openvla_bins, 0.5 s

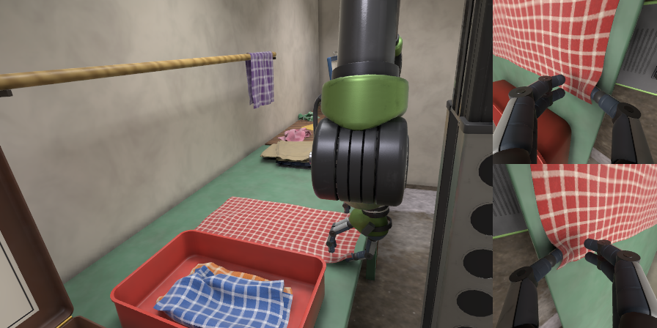R 341 151 951, -40 75 53, -79 -57 20, 29, tips 0 -24 146, 12 22 147, -12 22 147. L 244 223 776, -40 75 53, 80 57 -20, 29, tips 0 24 145, 12 -22 147, -12 -22 146. Base. Camera 521, -10 -94 -33

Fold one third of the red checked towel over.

141 127 121 123 132 119 57 128 129 127 128 127 128 128 127 128 141 127 120 123 131 121 56 128 127 128 128 129 128 128 128 128 128 128 128
